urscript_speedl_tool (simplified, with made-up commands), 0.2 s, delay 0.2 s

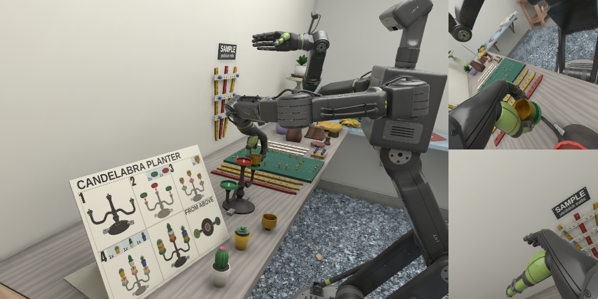R 156 -24 1387, -79 23 -56, -60 -13 79, 96, tips 15 -12 123, 21 106 124, 4 106 125, -13 107 122, -28 104 102. L 152 394 1206, 1 100 0, -77 1 -64, 40, tips 15 -17 124, 24 -71 125, 7 -72 125, -10 -43 56, -22 -42 51. Base. Camera 545, 3 29 96, 100 -9 0

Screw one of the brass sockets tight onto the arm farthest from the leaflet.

right: speedl(in_tool([-0.001, 0.002, -0.001, 0.00, 0.00, 0.00]), a=5)
right: rq_move(0)
right: set_thumb([0.000, 0.000, 0.000])
right: set_index([0.000, 0.000, 0.000])
right: set_middle([0.000, 0.000, 0.000])
right: set_ring([0.000, 0.000, 0.000])
right: set_little([0.000, 0.000, 0.000])
left: speedl(in_tool([0.000, 0.000, 0.000, -0.02, 0.03, 1.02]), a=5)
left: rq_move(190)
left: set_thumb([0.000, 0.000, 0.000])
left: set_index([0.000, 0.000, 0.000])
left: set_middle([0.000, 0.000, 0.000])
left: set_ring([0.000, 0.000, 0.000])
left: set_little([0.000, 0.000, 0.000])
set_base([0.000, 0.000, 0.00])
